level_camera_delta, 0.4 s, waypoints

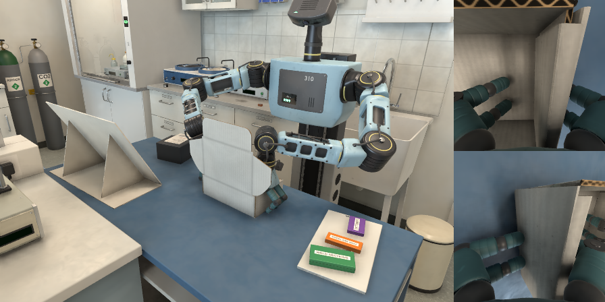R -21 517 964, 38 86 -34, 64 -51 -57, 10, tips 19 -13 106, 19 13 107, -19 13 108, -19 -13 106. L 114 523 833, 1 100 -1, 73 -1 -68, 49, tips 19 33 116, 19 -33 116, -19 -33 116, -19 33 116. Base. Camera 1407, 0 38 93, 100 -1 0

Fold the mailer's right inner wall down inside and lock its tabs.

R500511500500500500497t500501499i500498499m500498498r500500500 L501505499499500499501t500501500i500498501m500498501r500501500 B500500500
